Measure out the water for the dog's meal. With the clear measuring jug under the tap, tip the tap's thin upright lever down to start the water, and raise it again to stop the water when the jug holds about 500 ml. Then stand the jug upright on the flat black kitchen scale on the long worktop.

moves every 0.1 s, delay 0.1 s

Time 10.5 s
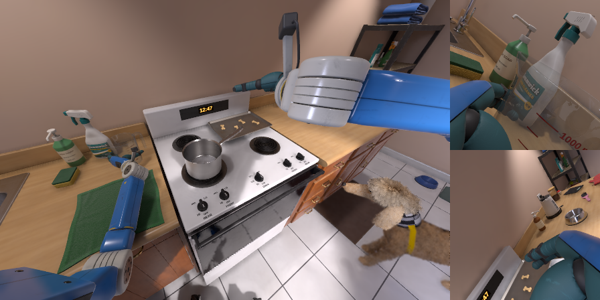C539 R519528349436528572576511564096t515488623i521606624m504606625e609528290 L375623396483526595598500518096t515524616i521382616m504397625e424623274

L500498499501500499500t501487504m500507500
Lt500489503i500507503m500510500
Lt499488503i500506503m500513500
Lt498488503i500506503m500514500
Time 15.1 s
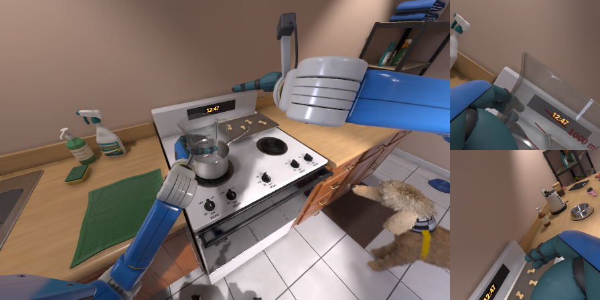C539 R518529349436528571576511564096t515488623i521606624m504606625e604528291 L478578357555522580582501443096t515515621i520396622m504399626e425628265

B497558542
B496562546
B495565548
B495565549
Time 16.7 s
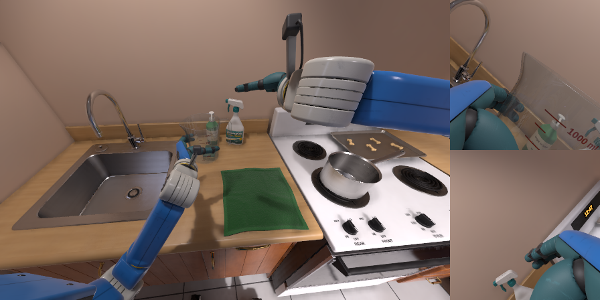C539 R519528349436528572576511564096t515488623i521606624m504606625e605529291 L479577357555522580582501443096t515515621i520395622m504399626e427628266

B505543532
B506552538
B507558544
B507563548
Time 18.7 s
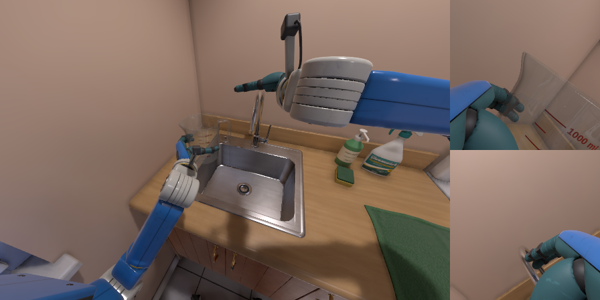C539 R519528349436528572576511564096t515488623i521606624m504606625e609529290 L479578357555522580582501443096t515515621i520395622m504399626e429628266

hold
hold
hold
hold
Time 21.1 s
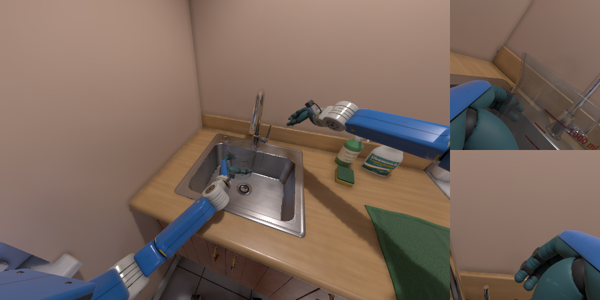C539 R575583404446571545552486585024t515527625i521567626m504567625e618544284 L519619375582521553554500416096t515515621i520395622m504399626e434626272

R488519532499498495500 L510500518500504500500
R487511522500499497500 L507499512
R492504510500499498500 L503498505500501500500
R496500502
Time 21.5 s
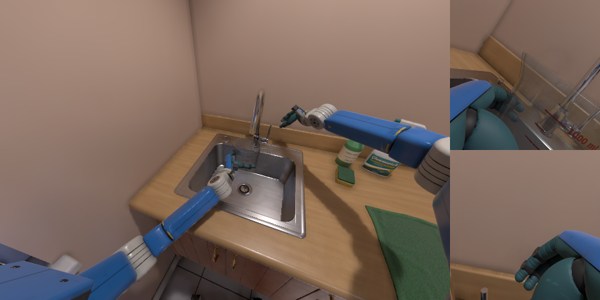C539 R572593417450576541547484587026t515527625i521567625m504567625e607549296 L524620383585521548549500413096t515515621i520395622m504399626e437621280

hold
hold
R498498498
hold
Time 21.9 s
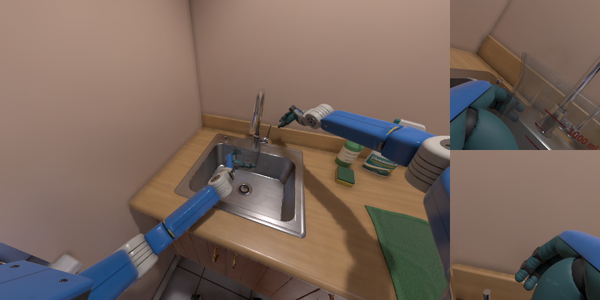C539 R572593419451577541546484587026t515527625i521567625m504567625e605550297 L525620383585521548549500413096t515515621i520395622m504399626e437621281

hold
L498498499
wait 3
R493505503
R487512508
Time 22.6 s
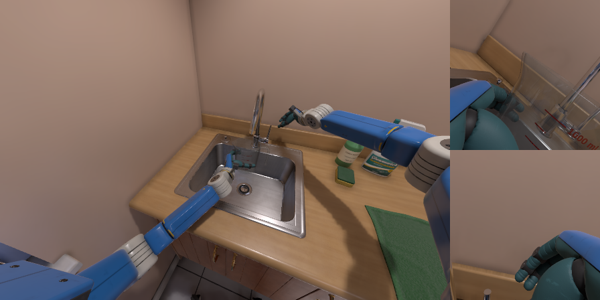C539 R571594419451577541546484587026t515527625i521567625m504567625e605550297 L524620384585521548549500413096t515515621i520395622m504399626e437621281

R481518510
R479518510
R480516508 Li501503501
R483512504
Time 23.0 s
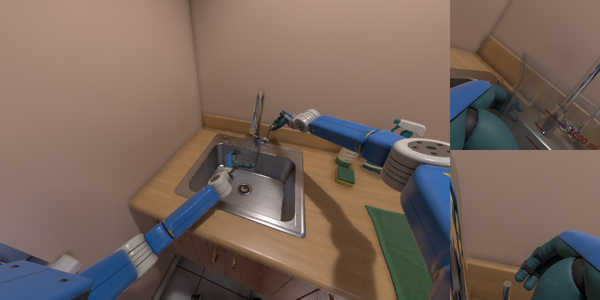C539 R564601424450577540546484587026t515527625i521567625m504567625e598554302 L524620384585521548549500413096t515515621i520395622m504399626e437621281

R486506495
R487501486
R490498481
R492499479
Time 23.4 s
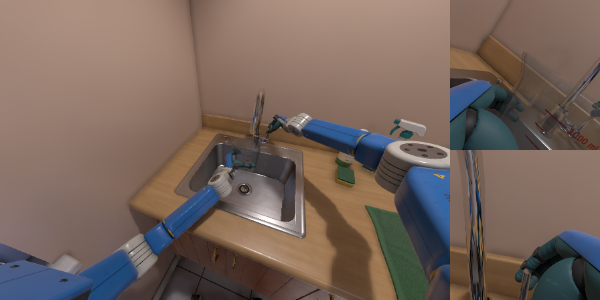C539 R559604422451577541546484587027t515527625i521567625m504570626e597556303 L525620383585521548549500413096t515515621i521395622m504399626e437621280

R491502478
R490504477m500495499
R491505480m500493499
R492505484i500499500m500492498 L498498498
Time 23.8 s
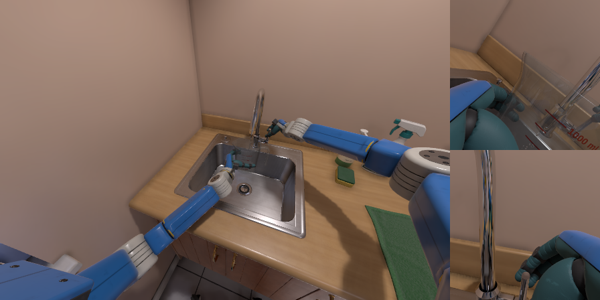C539 R556606414451577541547483587029t515526625i521568625m504572627e603557298 L524620383585521548549500413096t515515621i521395622m504399626e437621281

R494503490
Rm500491497
Rm500491497
Rm501490497
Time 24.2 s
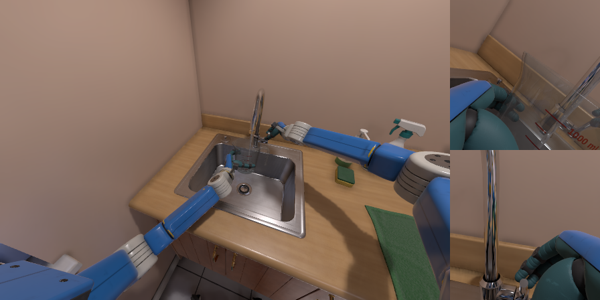C539 R555607411451577541547483587027t515526625i521567625m504570626e605559297 L524621383585521548549500413096t515515621i521395622m504399626e437621280

hold
Rm501491497
Rm500491497
hold
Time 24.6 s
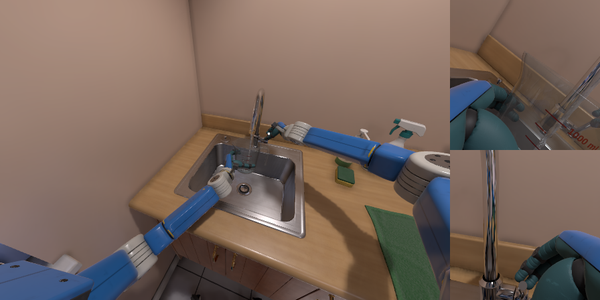C539 R555607411451577541547483587026t515526625i521567625m504568626e605559297 L524621383585521548549500413096t515515621i521395622m504399626e437621280

Rm500491497
hold
hold
hold
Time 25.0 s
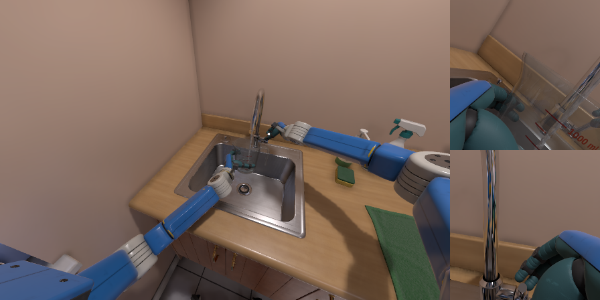C539 R555607411451577541547483587026t515526625i521567625m504567625e605559297 L524621383585521548549500413096t515515621i521395622m504399626e437621280

hold
hold
hold
Rm501493497
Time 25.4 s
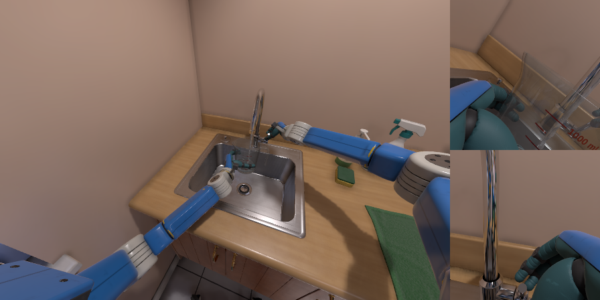C539 R555607411451577541547483587026t515526625i521567625m504567625e605559297 L524621383585521548549500413096t514515621i521395622m504399626e437621280

Lt500490502i499504501
hold
hold
Rm500494498
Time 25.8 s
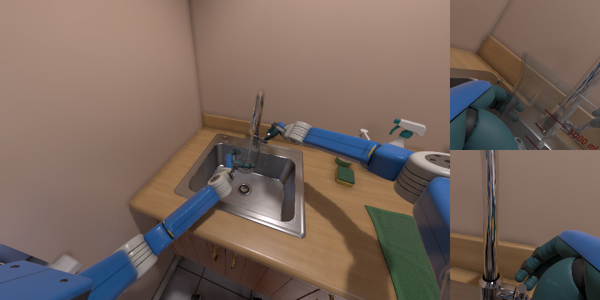C539 R555607411451577541547483587025t515526625i521567625m505566625e605559297 L524621383585521548549500413096t514515621i521395622m504399626e437621280

hold
hold
hold
Rm500495499
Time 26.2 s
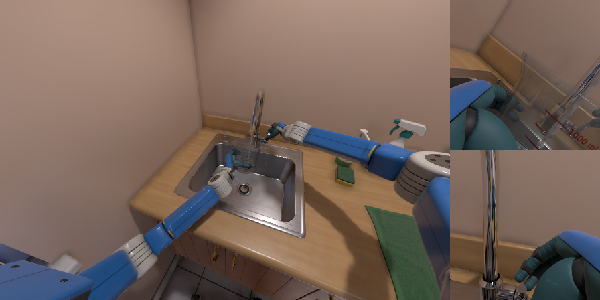C539 R555607411451577541547483587025t515526625i521567625m504566625e605558297 L524621383585521548549500413096t514515621i520395622m504399626e437621280

hold
hold
hold
hold
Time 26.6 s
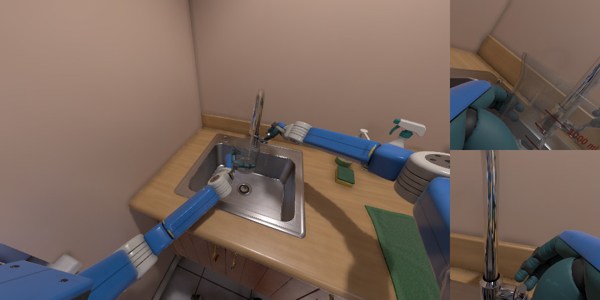C539 R555607411451577541547483587026t515526625i521567625m504567625e605558297 L524621383585521548549500413096t514515621i520395622m504399626e437621280

Rm500495499
hold
Rm500496499
R496500497m500496498
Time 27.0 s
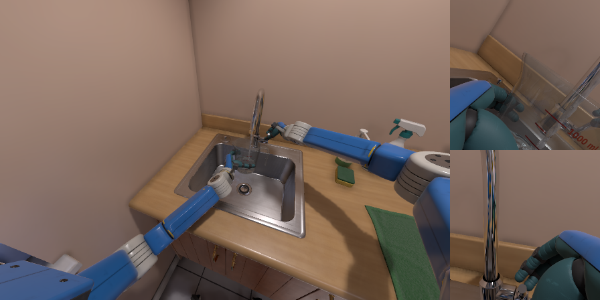C539 R555607411451577541547483587026t515526625i521567625m504567625e605558297 L524621383585521548549500413096t514515621i520395622m504399626e437621280

hold
hold
Rm500496499
hold
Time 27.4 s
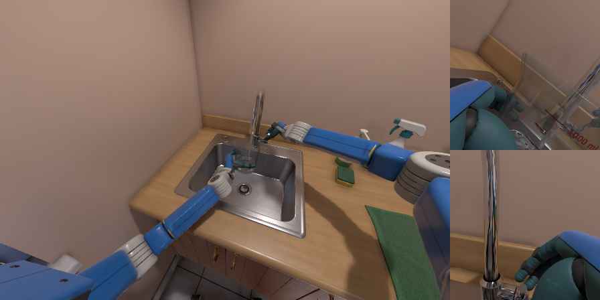C539 R555607411451577541547483587026t515526625i521567625m504567625e605559297 L524621383585521548549500413096t514515621i520395622m504399626e437621280

hold
hold
hold
hold
